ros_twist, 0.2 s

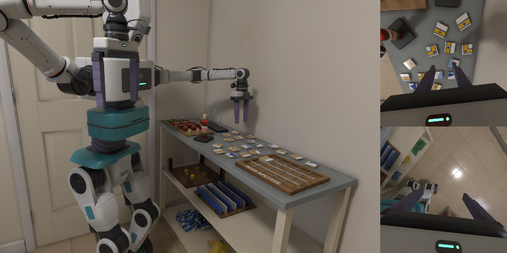R 312 -311 318, 0 0 -100, 0 -100 0, 128. L 502 461 125, 8 -4 -100, 52 85 1, 54. Base. Camera 789 -853 433, -40 88 -26, 90 43 4

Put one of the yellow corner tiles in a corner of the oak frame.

right_twist: {linear: {x: 0.000, y: 0.000, z: 0.000}, angular: {x: 0.00, y: 0.00, z: 0.00}}
right_gripper: {position: 0.128}
left_twist: {linear: {x: -0.178, y: 0.205, z: 0.068}, angular: {x: 0.04, y: 0.07, z: 0.09}}
left_gripper: {position: 0.054}
cmd_vel: {linear: {x: 0.000, y: 0.000}, angular: {z: 0.00}}
